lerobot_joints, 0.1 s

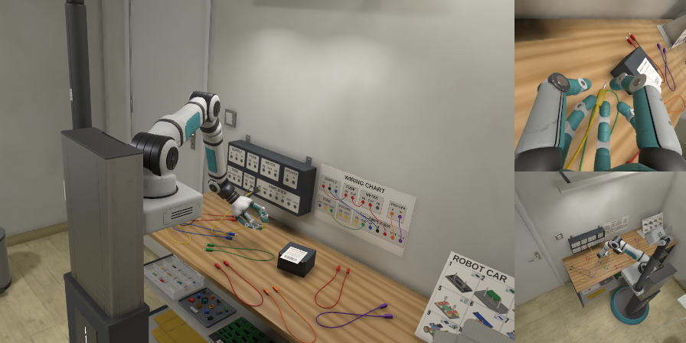R joints -28 70 87 105 -52 79, 639 94 867, 41 -65 -64, -91 -34 -23, 40, tips 0 -36 147, 35 -11 147, 22 30 147, 1 11 146, -9 -9 148. Torso joints 837. Base. Camera -549 -986 1688, 68 65 -34, 71 -70 9
{"j1.pos": -28.2, "j2.pos": 70.2, "j3.pos": 87.0, "j4.pos": 104.6, "j5.pos": -52.2, "j6.pos": 78.6, "grip.pos": 26, "thumb_x.pos": 0.0, "thumb_y.pos": -36.2, "thumb_z.pos": 146.6, "index_x.pos": 34.9, "index_y.pos": -11.1, "index_z.pos": 146.5, "middle_x.pos": 21.8, "middle_y.pos": 30.0, "middle_z.pos": 146.8, "ring_x.pos": 1.5, "ring_y.pos": 11.3, "ring_z.pos": 146.1, "little_x.pos": -9.4, "little_y.pos": -9.0, "little_z.pos": 147.6, "t1.pos": 837.2, "forward.pos": 0.0, "left.pos": 0.0, "turn_left.pos": 0.0}

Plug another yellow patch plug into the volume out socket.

{"j1.pos": -30.0, "j2.pos": 66.6, "j3.pos": 90.3, "j4.pos": 101.6, "j5.pos": -51.0, "j6.pos": 78.4, "grip.pos": 16, "thumb_x.pos": 0.0, "thumb_y.pos": -36.4, "thumb_z.pos": 146.7, "index_x.pos": 35.0, "index_y.pos": -11.0, "index_z.pos": 146.5, "middle_x.pos": 21.8, "middle_y.pos": 30.1, "middle_z.pos": 146.7, "ring_x.pos": -2.3, "ring_y.pos": 1.5, "ring_z.pos": 143.4, "little_x.pos": -2.8, "little_y.pos": 1.3, "little_z.pos": 142.5, "t1.pos": 837.2, "forward.pos": 0.0, "left.pos": 0.0, "turn_left.pos": 0.0}
